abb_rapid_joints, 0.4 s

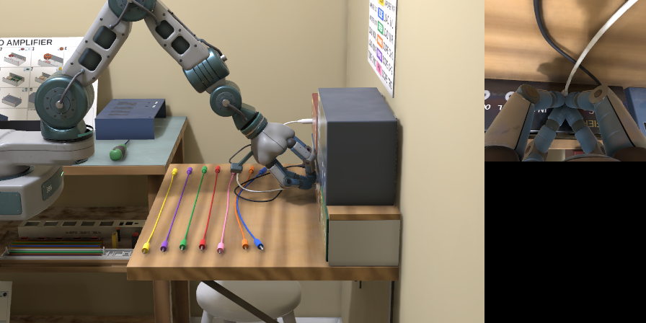R joints 3 -7 29 118 0 -11 -47, 750 24 48, 69 5 -72, 44 76 48, 5, tips 0 -14 155, 13 0 155, 0 9 153, -8 0 153. Torso joints 551. Base. Camera 670 -1697 604, -4 96 -29, 100 3 -2
MoveAbsJ [3.2,-6.5,28.8,118.0,-0.4,-10.8,-47.2], vmax, fine, tool0;
g_MoveTo 4.5;
Set_thumb [0.0,-14.4,155.2];
Set_index [12.9,0.0,155.0];
Set_middle [0.0,9.1,152.6];
Set_ring [-7.9,0.0,152.6];
Set_torso [551.4];
Set_base [0.0,0.0,0.0];

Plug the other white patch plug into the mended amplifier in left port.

MoveAbsJ [3.3,-7.0,32.2,121.8,0.2,-28.0,-47.3], vmax, fine, tool0;
g_MoveTo 0.0;
Set_thumb [0.0,7.8,141.1];
Set_index [-19.1,0.0,130.2];
Set_middle [0.0,-17.7,131.7];
Set_ring [18.6,0.0,131.8];
Set_base [0.1,0.0,0.0];
